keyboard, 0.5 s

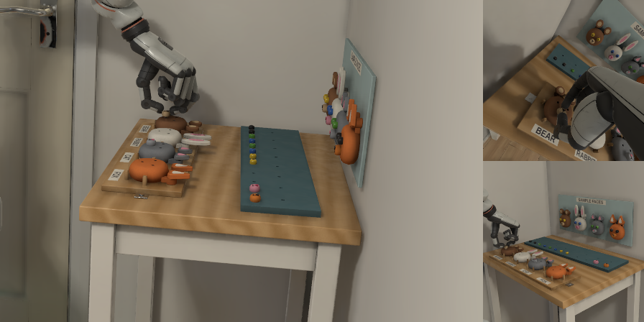R -137 422 1787, -3 100 2, 100 3 -1, 2, tips 24 49 155, 25 82 157, 9 62 95, -14 59 85, -30 57 78. Base. Camera 460, 2 28 96, 100 -8 0

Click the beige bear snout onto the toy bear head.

> a1 f6 x2 thumb 1 5 -3 index 1 -5 -2 ring 0 0 1
